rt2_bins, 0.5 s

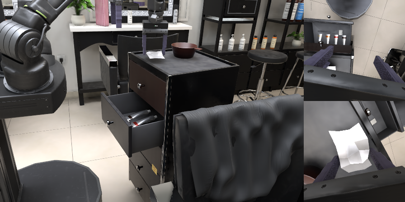R 590 51 954, 2 8 -100, -98 21 0, 81. L 433 162 1073, 0 0 -100, 0 100 0, 110. Camera 195 -1047 1236, 31 85 -42, 95 -32 4

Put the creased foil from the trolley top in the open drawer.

0 122 121 130 128 128 133 68 128 128 128 128 128 128 0
